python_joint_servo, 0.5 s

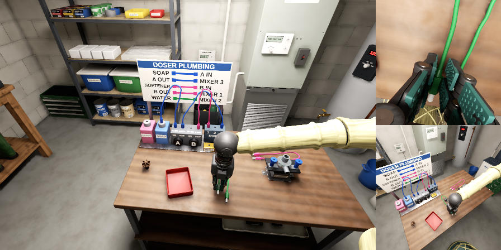R joints 94 59 69 130 80 75 94, 543 -219 60, 0 0 -100, -37 -93 0, 15. Torso joints 730. Camera 135 -16 730, 76 -13 -63, -17 -98 0
arm.servo_j([1.634, 1.025, 1.197, 2.268, 1.392, 1.305, 1.636])
arm.gripper.move(0.015)
torso.move(0.730)

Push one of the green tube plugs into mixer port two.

arm.servo_j([1.697, 1.089, 1.234, 2.324, 1.407, 1.373, 1.631])
arm.gripper.move(0.000)
